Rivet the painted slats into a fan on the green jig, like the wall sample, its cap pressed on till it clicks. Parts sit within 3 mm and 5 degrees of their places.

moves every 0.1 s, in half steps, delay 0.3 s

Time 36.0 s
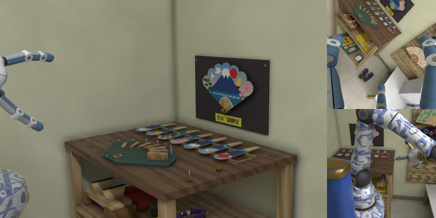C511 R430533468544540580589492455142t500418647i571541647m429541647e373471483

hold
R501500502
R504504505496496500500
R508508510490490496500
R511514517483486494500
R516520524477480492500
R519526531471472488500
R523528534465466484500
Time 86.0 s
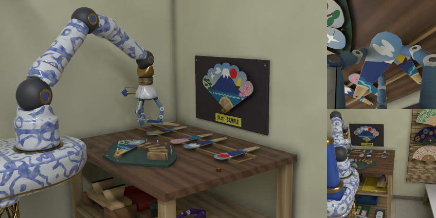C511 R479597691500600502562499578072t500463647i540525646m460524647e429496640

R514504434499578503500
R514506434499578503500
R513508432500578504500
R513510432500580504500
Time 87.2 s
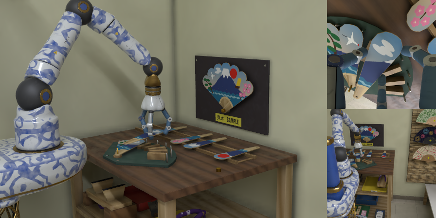C511 R486602652497600506576506435072t500463647i540525646m460524647e428489632

R472504501500500496500
R466504501500500494500
R470504499500500494500
R477506501
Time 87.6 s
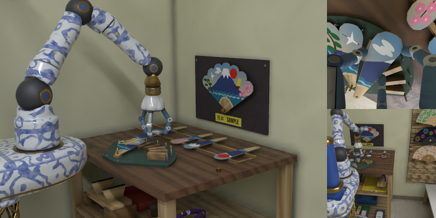C511 R485602652497600506575506435072t500463647i540525646m460524647e427488632

R483508500499500498500
R491510499
R498510501
R500510500
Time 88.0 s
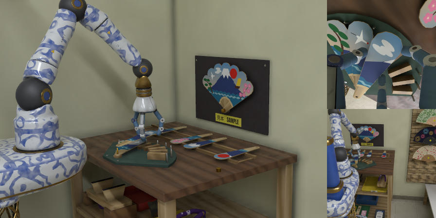C511 R479603652501600505576502435072t500463647i540525646m460524647e422485631

R500510500
hold
hold
hold
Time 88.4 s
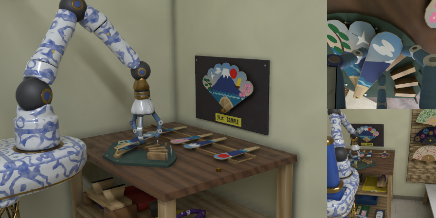C511 R478605652502600505576502434072t500463647i540525646m460524647e422486632

R499508498
R499516498
R502518499502500499500
R500516500
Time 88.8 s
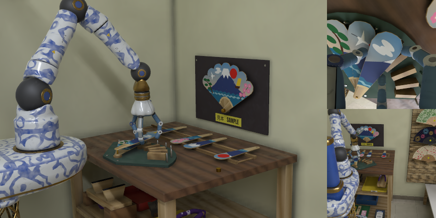C511 R478606652502600505576502434072t500463647i540525646m460524647e423486632

R499510498
hold
hold
R500500500
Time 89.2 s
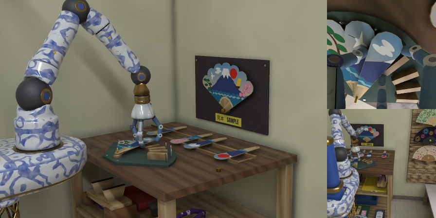C511 R478610652502600506576502434072t500463647i540525646m460524647e424488633

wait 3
R500502500
hold
Rt500499500
hold
hold
Rt500501500i500499500
Rt500501500i500501500m500501500
Rt500499500i501501500m499501500
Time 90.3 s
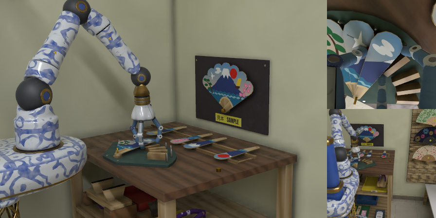C511 R478610652502600506575502434072t500462647i540525646m460524647e425488633

Ri502501500m498501500
Rt500497500i503501500m497501500
Rt500496500i503501500m497501500
Rt500494500i505502500m497502500
Rt500494500i505502500m499501500
Ri505502500m501499500
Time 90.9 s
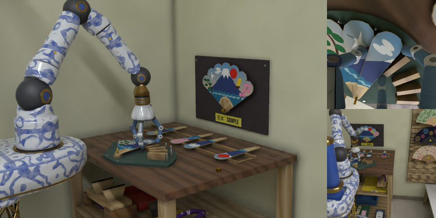C511 R478610652502600506575502434076t500461646i542526646m458526647e425488633

Ri504501500m502499500
R500488500
R500466500t500499501
R506450500501494497500t500501500i500499500
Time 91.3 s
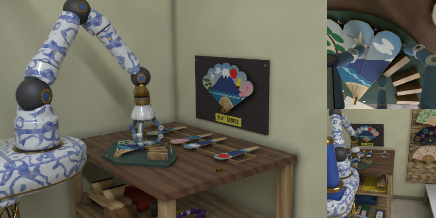C511 R478611652502600506575502434083t500455646i546529646m457526647e425488633

R515448500500482496500t500497500i498498500m500499500
R524458501502462488500i496497500
R531470502504438479500t500498500i495497500
R535478501506426472500i496497500
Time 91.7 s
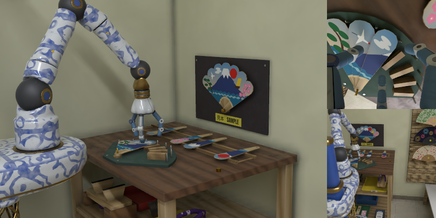C511 R479603652503600507578502437084t500455647i547528646m458526647e422485630

R537482500504424468500
R539484501501422465500
R539486501494424464500
R541488500488422466500
